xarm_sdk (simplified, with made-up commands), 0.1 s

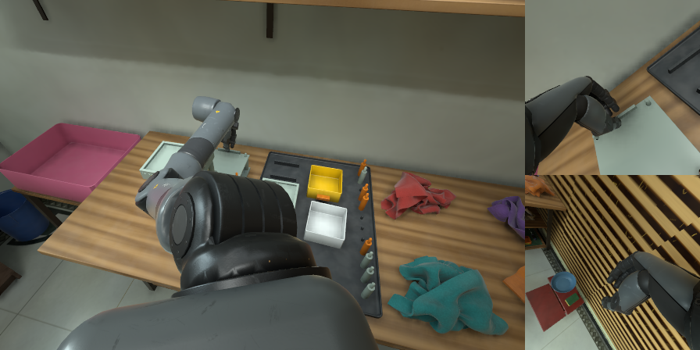R 380 -561 293, 0 3 -100, 100 6 0, 28, tips 17 24 124, 25 69 125, 6 68 125, -13 41 67. L 66 839 105, -3 -8 -100, -42 -90 9, 10, tips 17 -33 124, 25 -61 126, 6 -59 125, -13 -42 57. Base. Head 80 45. Camera 64 81 705, 12 69 -71, 99 -17 0
right.set_servo_cartesian([380.0, -561.4, 292.6, -180.0, -1.5, 93.5])
right.set_gripper_position(245)
right.move_thumb(17.2, 24.4, 123.8)
right.move_index(25.5, 68.7, 124.6)
right.move_middle(5.6, 68.3, 124.5)
right.move_ring(-13.1, 40.6, 66.8)
left.set_servo_cartesian([65.7, 839.0, 104.9, 175.0, -0.2, -24.8])
left.set_gripper_position(93)
left.move_thumb(16.5, -33.0, 123.5)
left.move_index(24.7, -60.5, 125.6)
left.move_middle(5.6, -59.4, 124.5)
left.move_ring(-13.5, -42.1, 57.3)
base.move(0.0, 0.0, 0.0)
head.move(80.3, 45.2)

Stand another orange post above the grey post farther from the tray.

right.set_servo_cartesian([380.0, -562.0, 292.2, -180.0, -1.5, 93.5])
right.set_gripper_position(243)
right.move_thumb(17.3, 23.9, 123.0)
right.move_index(25.2, 68.7, 124.5)
right.move_ring(-13.3, 40.5, 66.1)
left.set_servo_cartesian([87.3, 832.7, 121.8, 175.2, -0.7, -26.1])
left.set_gripper_position(308)
left.move_thumb(16.5, -19.7, 123.6)
left.move_index(25.7, -72.6, 124.5)
left.move_middle(5.6, -73.1, 124.5)
left.move_ring(-13.5, -41.6, 61.8)
